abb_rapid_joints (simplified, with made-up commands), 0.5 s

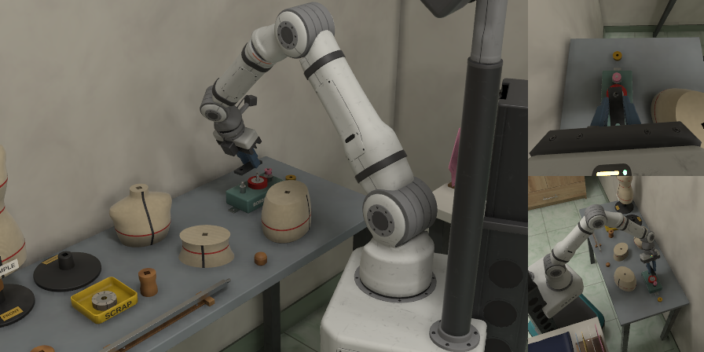R joints 28 35 100 -41 49 -70, 505 -359 120, -18 -46 -87, -94 34 1, 25. Torso joints 371. Base. Camera -137 1316 984, 30 -84 -45, -94 -33 -2
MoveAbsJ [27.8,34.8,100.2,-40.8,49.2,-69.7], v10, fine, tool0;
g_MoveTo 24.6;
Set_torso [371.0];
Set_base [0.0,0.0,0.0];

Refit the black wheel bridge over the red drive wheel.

MoveAbsJ [28.3,37.9,98.4,-41.0,50.3,-65.0], v50, fine, tool0;
g_MoveTo 0.9;
